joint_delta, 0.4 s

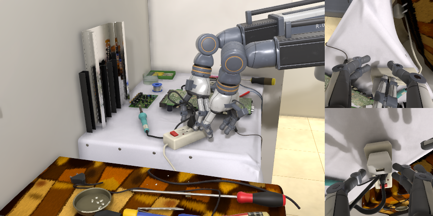R joints 27 81 80 9 -69 -122, 554 -386 56, 26 3 -97, -6 100 2, 59, tips 0 -38 146, 12 38 146, -12 37 147. L joints -39 83 208 14 -75 -142, 521 -292 54, -4 -27 -96, 100 2 -5, 38, tips 0 28 145, 12 -27 146, -12 -27 146. Torso joints 619. Camera 1073 388 489, -44 -81 -38, -87 49 -3

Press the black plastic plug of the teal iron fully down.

R502500495500500498499t500500500i500499500m500500500 L500500500500500500499t500500500i500500500m500500500
